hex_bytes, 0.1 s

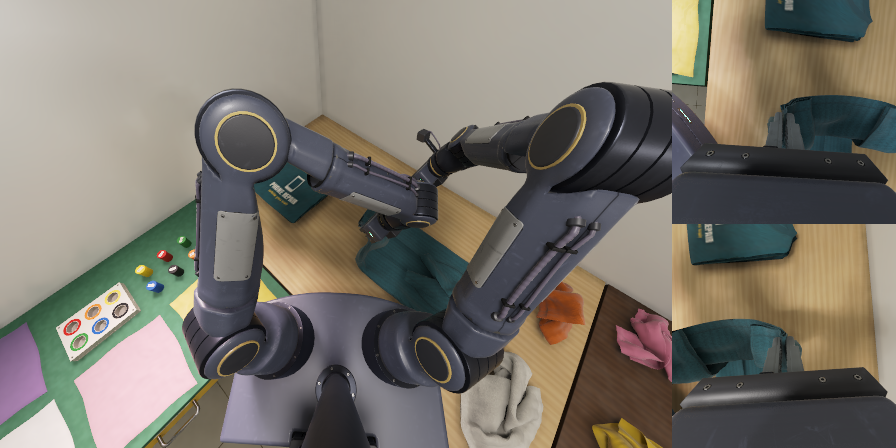R 229 555 460, -30 91 28, 68 0 73, 7. L 85 555 304, -31 91 28, 68 0 74, 4. Base. Head 3 60. Camera 1544, 0 87 49, 100 0 0

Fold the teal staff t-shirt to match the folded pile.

7BA80378F7FE825802ED97CD80578880681F801FD9800800800800800
